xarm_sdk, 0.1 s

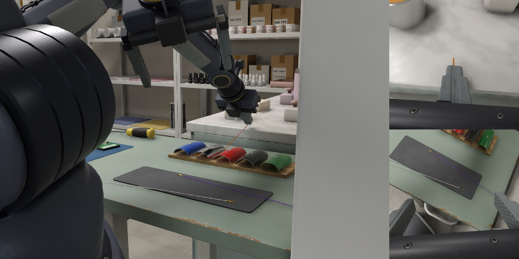R 323 -29 250, 50 38 -77, 77 -60 21, 110. L 760 301 76, 68 28 -68, 37 -93 -1, 0. Base. Camera 10 -495 279, 56 80 -21, 82 -58 -1
right.set_servo_cartesian([323.4, -28.7, 249.7, 165.1, -36.8, 61.2])
right.set_gripper_position(850)
left.set_servo_cartesian([760.4, 300.6, 75.9, -179.5, -47.4, 21.6])
left.set_gripper_position(0)
base.move(0.0, 0.0, 0.0)

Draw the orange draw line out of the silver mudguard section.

right.set_servo_cartesian([323.5, -28.4, 249.7, 165.0, -36.8, 61.3])
left.set_servo_cartesian([763.6, 302.0, 77.9, -179.6, -48.1, 21.7])
base.move(0.1, 0.0, 0.0)
